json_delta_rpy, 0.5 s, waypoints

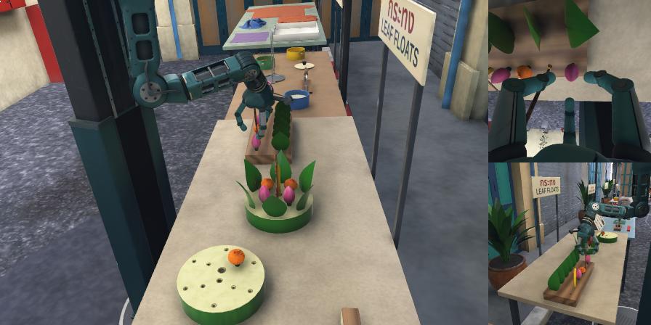R 217 241 114, -20 6 -98, -31 -95 0, 53, tips 0 -35 152, 30 18 152, -30 17 152. Base. Camera 690 -760 629, -40 77 -50, 90 42 -8

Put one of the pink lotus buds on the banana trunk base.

{"arm": {"position": {"x": 0.3, "y": 0.2, "z": -44.7}, "rotation": {"roll": 0.0, "pitch": 0.0, "yaw": 0.5}, "grip": 0.27, "thumb": {"thumb_x": 0.0, "thumb_y": 7.0, "thumb_z": 0.0}, "index": {"index_x": -6.8, "index_y": -3.6, "index_z": 0.0}, "middle": {"middle_x": 6.8, "middle_y": -3.6, "middle_z": 0.0}}}
